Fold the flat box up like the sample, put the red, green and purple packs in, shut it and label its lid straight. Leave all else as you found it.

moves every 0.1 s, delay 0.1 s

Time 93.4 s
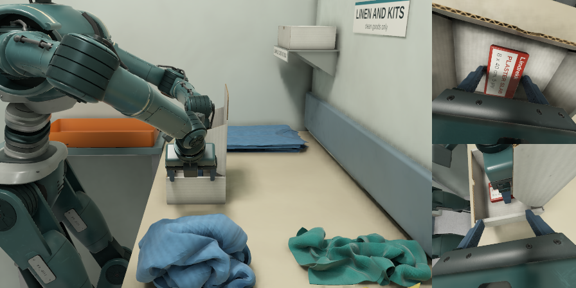C517 R484594496498575567600500503089e451515404 L488606526499600501498499600084e464547596

L469459517500500500500e499485524
L461475529
L462488540
L474496552
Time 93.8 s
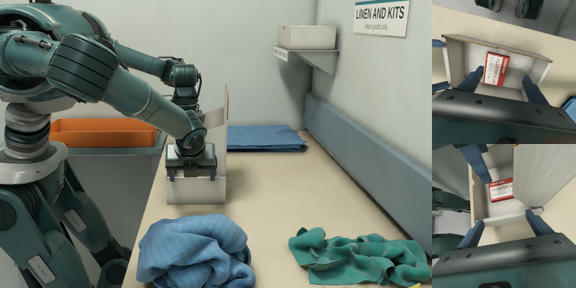C517 R484594496498575567600500503089e451515404 L477588532501600500498500600084e464541605

L488500559
L496501562
L499502562
L500504562
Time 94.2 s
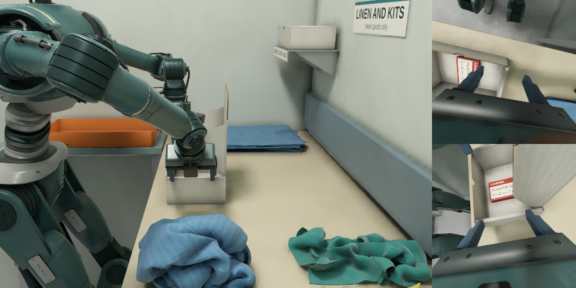C517 R484594496498575567600500503089e451515404 L470587556500600500498500600084e451538628

L501505562e453479541
L502506562
L503507562
L503508562
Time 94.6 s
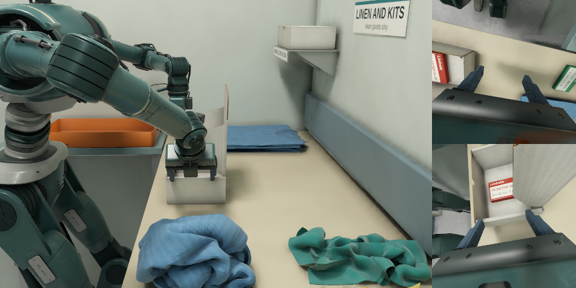C517 R484594496498575567600500503089e451515404 L470589582500600500498500600084e431530646

L504508561
L504508562
L503508561
L503507561
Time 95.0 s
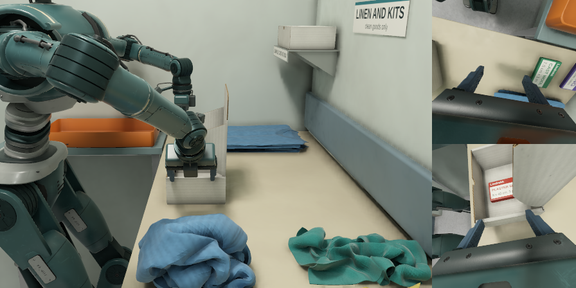C517 R484594496498575567600500503089e451515404 L470592608500600500498500600084e413523653

L503507560
L503506551
L503505538
L502503521
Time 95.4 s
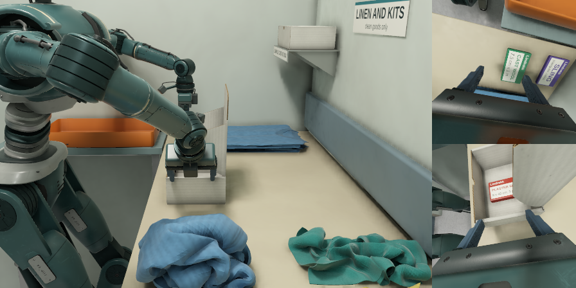C517 R484594496498575567600500503089e451515404 L471594632500600500498500600084e403518655

L502502509
L501501502
L501501500500499500500
hold
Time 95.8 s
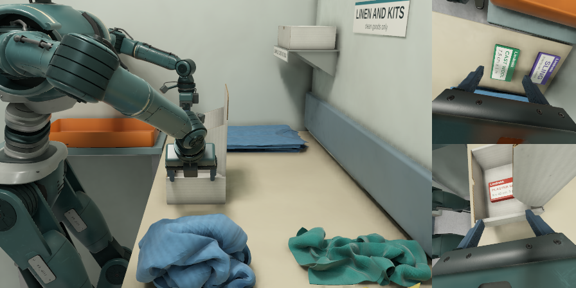C517 R484594496498575567600500503089e451515404 L471595638500600500498500600084e402517655

hold
L501522499500499500497
L501541499
L501542499
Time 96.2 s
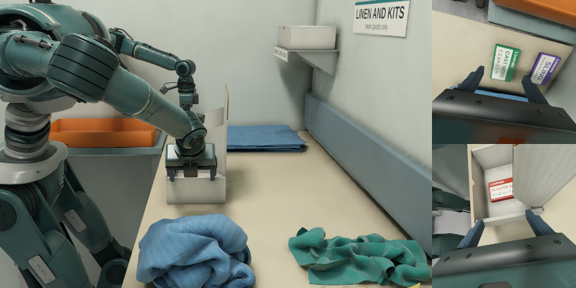C517 R484594496498575567600500503089e451515404 L471598638500600500496500600081e403518655

L502528500500499500500
L501514500
hold
hold
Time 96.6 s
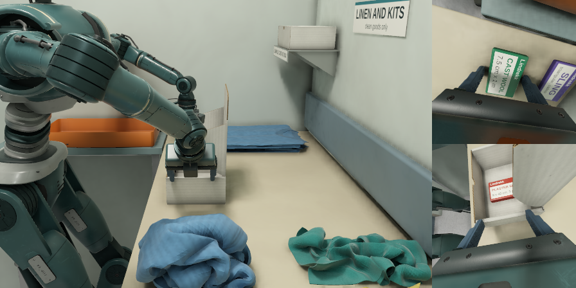C517 R484594496498575567600500503089e451515404 L471611638500600500495500600081e407523654

L501500500500500500497
hold
hold
L500500500500500500497
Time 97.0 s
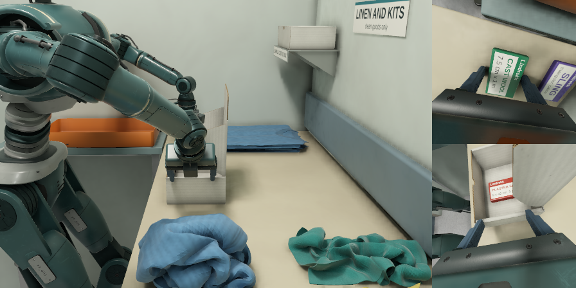C517 R484594496498575567600500503089e451515404 L471611638500600500495500600078e407522654

hold
L501501500500500501497
L501501500
L501501500500500500497
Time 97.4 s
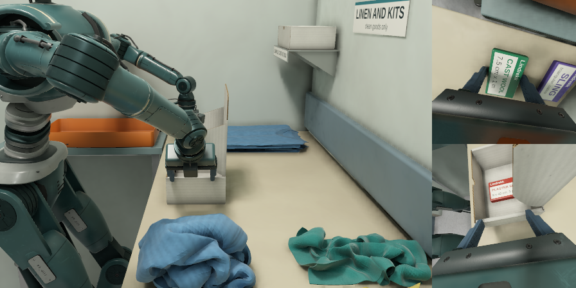C517 R484594496498575567600500503089e451515404 L471611638500600500495500600072e407522654

hold
L501501500500500500497
L501500500
L501500500500500500497
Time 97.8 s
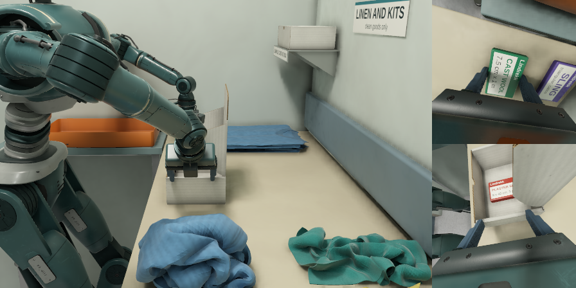C517 R484594496498575567600500503089e451515404 L471611638500600500495500600065e407523654

hold
hold
L500501500500500500497
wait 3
L501483498
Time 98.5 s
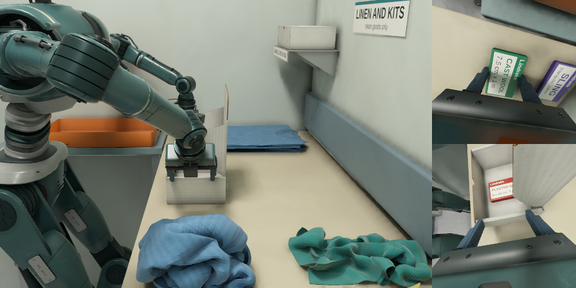C517 R484594496498575567600500503089e451515404 L471611638500600500495500600064e406522654

L501466494
L500464475
L499474455500501501500
L499482442
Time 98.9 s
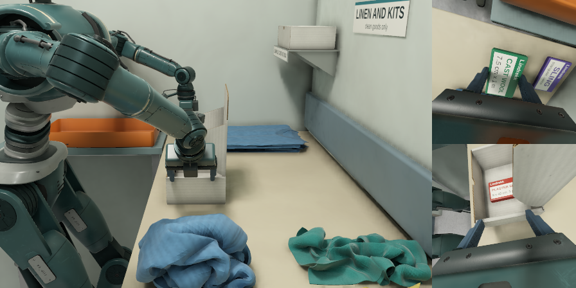C517 R484594496498575567600500503089e451515404 L471600634501600500495500600064e404519655

L499485439e523507496
L497488437500501500500
L498488437
L497488437
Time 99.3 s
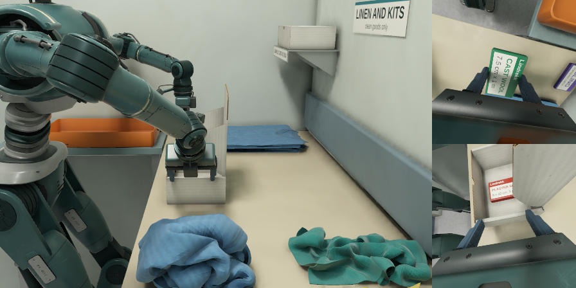C517 R484594496498575567600500503089e451515404 L470593609500600501496499600064e413523653

L498487437
L499489438499501501500
L500491436
L500496436e552517461
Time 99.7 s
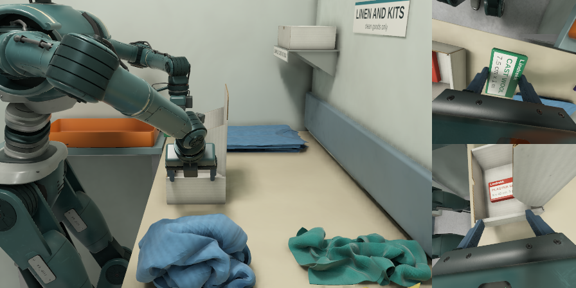C517 R484594496498575567600500503089e451515404 L469588582500600501497499600064e431530646

L501499437500500500500
L502501437
L503501437
L509502440
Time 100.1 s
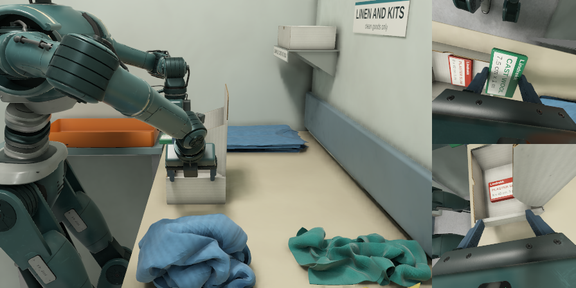C517 R484594496498575567600500503089e451515404 L469587555500600501498499600064e452538627

L517501444
L529501457
L538504471
L538515481
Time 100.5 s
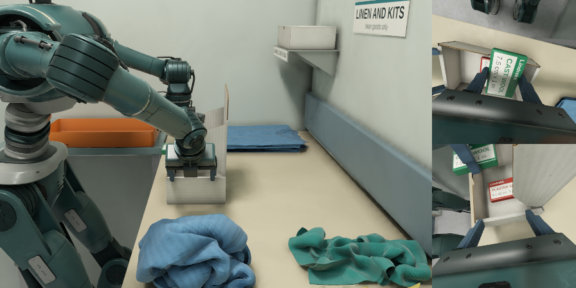C517 R484594496498575567600500503089e451515404 L476587532500600501498499600064e464541605

L530526487
L516535493e499508491
L507537498e496511496
L502530501
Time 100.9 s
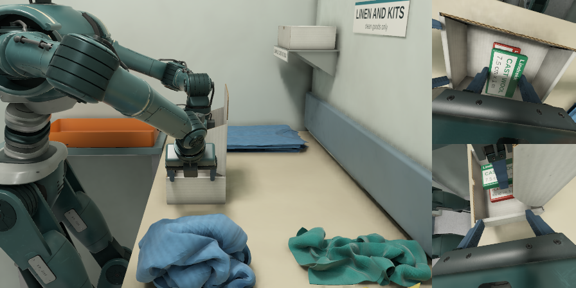C517 R484594496498575567600500503089e451515404 L488597526500600501498499600064e466543597

L501520501499500500515
L501510501
L501503501500500500500
hold
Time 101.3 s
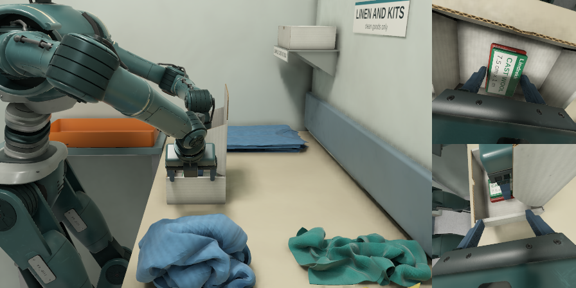C517 R484594496498575567600500503089e451515404 L488606526500600500498500600078e464546597

hold
hold
L498475502
L491451505
L474453513
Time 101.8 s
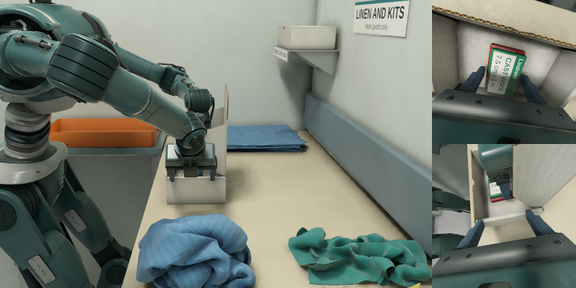C517 R484594496498575567600500503089e451515404 L488602526500600500498500600079e465545597

L458472525
L459487541e483496544
L472495554e475493554
L485499563e467489559
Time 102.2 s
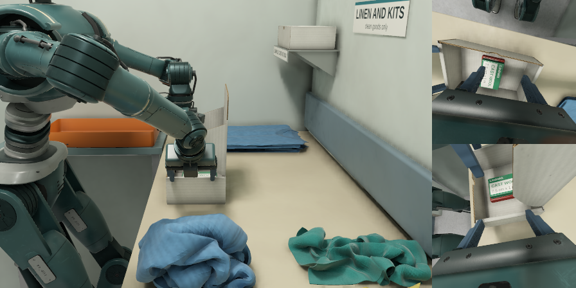C517 R484594496498575567600500503089e451515404 L474587536501600500498500600079e462541609

L494501566500499501532
L498502567501496500500
L499503567502490500500
L500504567502481499500
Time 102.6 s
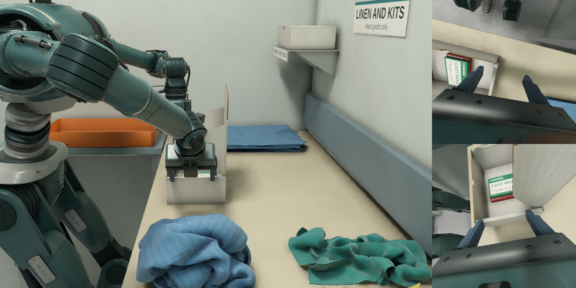C517 R484594496498575567600500503089e451515404 L470587563501600500495500600089e446536634

L500505567502473498500
L501506567503470498500
L501506568503469498500
L501506567503469498500
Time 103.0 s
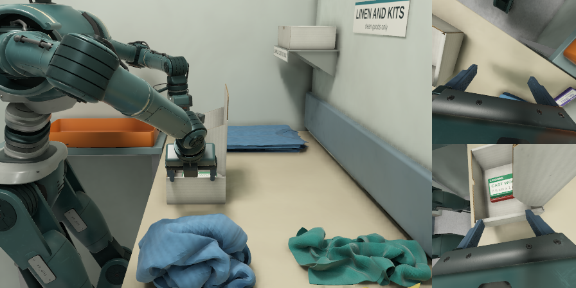C517 R484594496498575567600500503089e451515404 L469589591502600504462497592110e423528649

L501507566503469498500
L501506566503469498500
L501506567503468497500
L500506567503469497500
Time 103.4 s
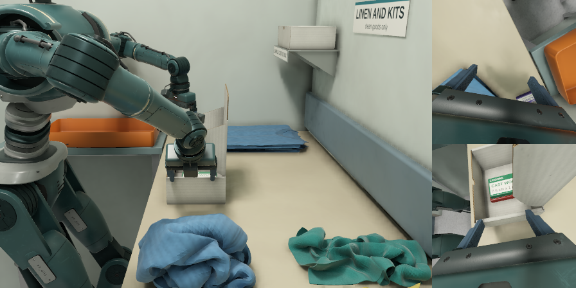C517 R484594496498575567600500503089e451515404 L469591620503600509425496566110e407520655

L500506567503469498500
L500506566503469498500
L500506565503470498500
L500505555503475498500
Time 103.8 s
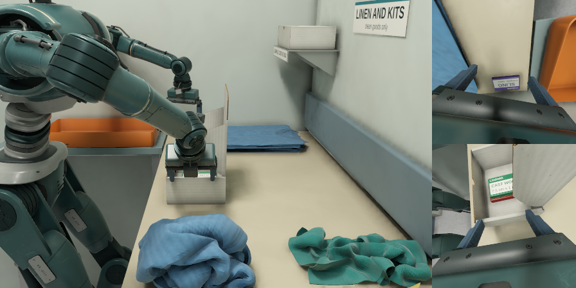C517 R484594496498575567600500503089e451515404 L468593648501599514403498525110e399515656

L501504540502481498500
L502503523502489499500
L501501509501496500500
hold
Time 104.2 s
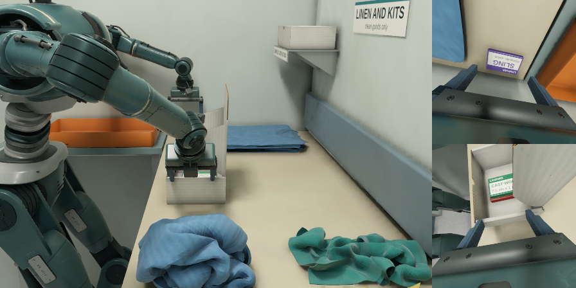C517 R484594496498575567600500503089e451515404 L468595666499598517400500496110e398515656

hold
L501501500
hold
L501505500
L501522499
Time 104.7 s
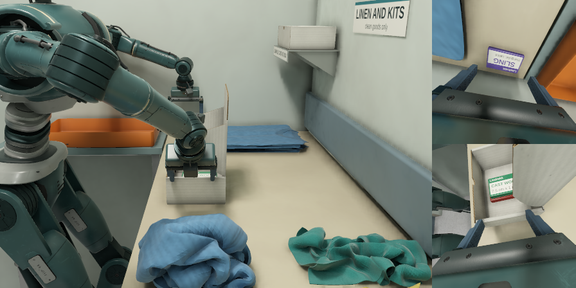C517 R484594496498575567600500503089e451515404 L468595667499598518400500496110e398515656

L500539499
L500539499
L501528500
L501514500
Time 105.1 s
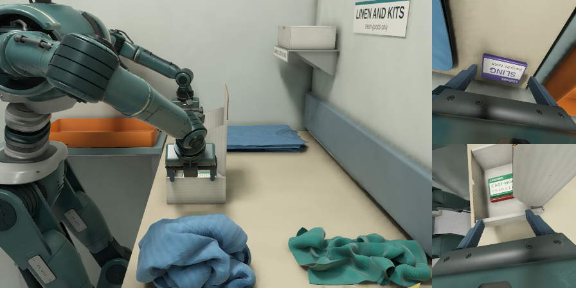C517 R484594496498575567600500503089e451515404 L468607666499598518400499496110e402519655

L500505500
hold
L501500500500500500497
hold
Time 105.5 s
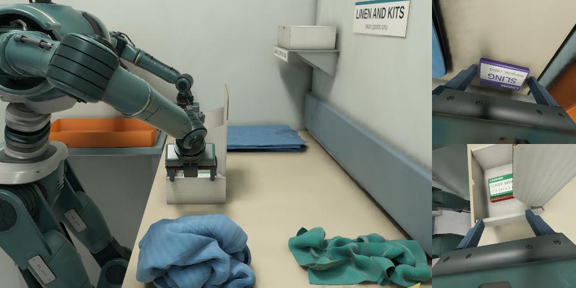C517 R484594496498575567600500503089e451515404 L468611666499598518400500496110e403520655

L501500500500500500497
hold
L501501500500501500497
hold
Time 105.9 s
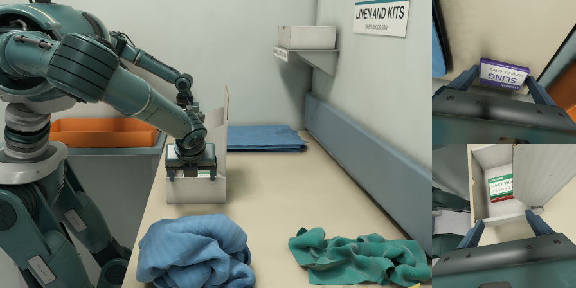C517 R484594496498575567600500503089e451515404 L468611666499598518400500496104e403520655

L501501500500500500497
hold
L501500500500500500497
hold
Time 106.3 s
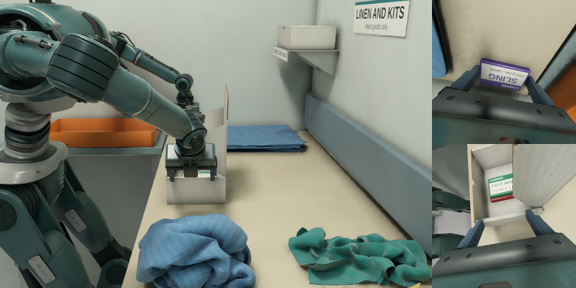C517 R484594496498575567600500503089e451515404 L468611666499598518400500496098e403520655

L500500500500500501497
hold
L501501500
hold
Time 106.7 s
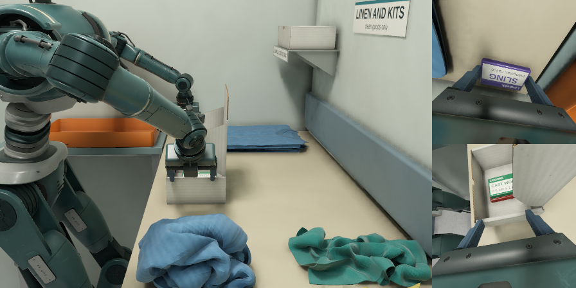C517 R484594496498575567600500503089e451515404 L468610666499598518400499497094e403520655

L501501500500500500497
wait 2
L501483495
L501467487500502500500
L501465470500512500500
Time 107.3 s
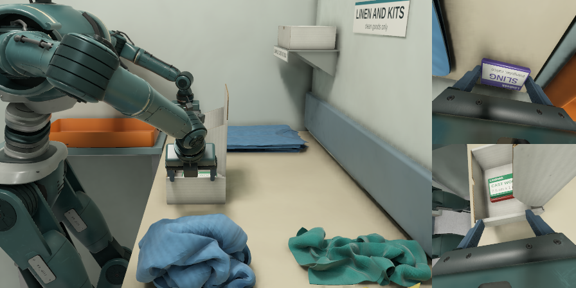C517 R484594496498575566600500503089e451515404 L468606665499598518400500497093e402519655

L501476452500525500500
L502485440500532500500
L502488435500534500500
L501491434500534501500
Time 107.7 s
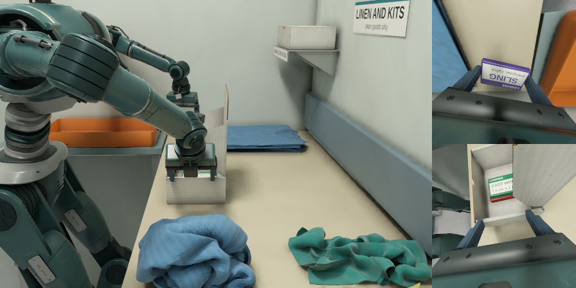C517 R484594496498575567600500503089e451515404 L468596644506598517405500532093e398515656

L502491434500534501500
L502491434500534500500e521512498
L502491433500534500500e526513497
L501490433500534500500
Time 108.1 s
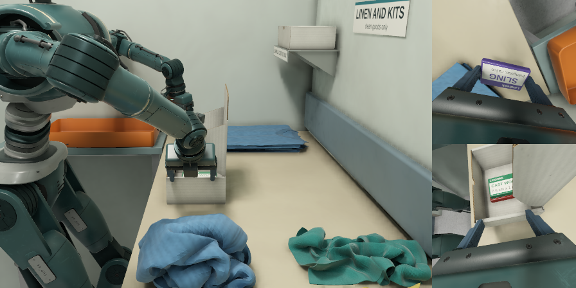C517 R484594496498575567600500503089e451515404 L469592616513598513433499574093e404519655

L500491434500534501500
L501490433500534500500
L502491434500532500500
L501494434500525500500e554521472
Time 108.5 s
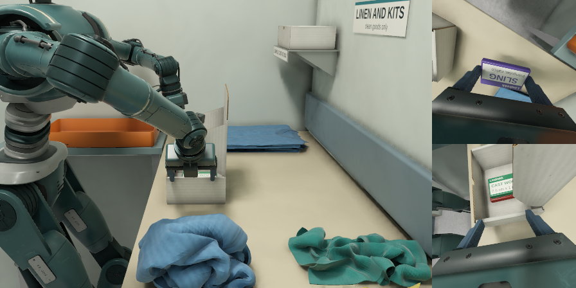C517 R484594496498575567600500503089e451515404 L469588588518598505476499597093e420527651

L501497434499517501500
L502499434499509500500
L502501433
L502502434
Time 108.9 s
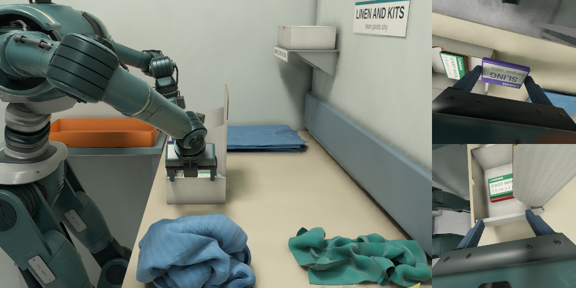C517 R484594496498575567600500503089e451515404 L470586560518598501498499600093e443537636

L505502435e541514437
L517502444e532505445
L530502456
L539505467
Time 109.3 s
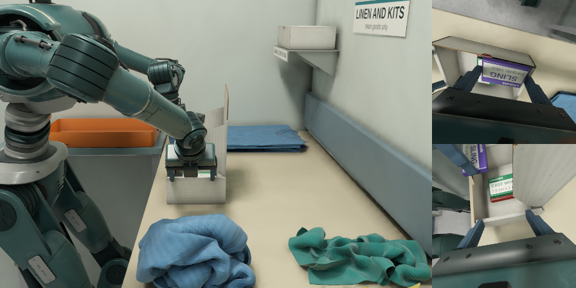C517 R484594496498575567600500503089e451515404 L474587535518598501498499600093e461543611

L540511476
L527523487
L513533495
L504530500
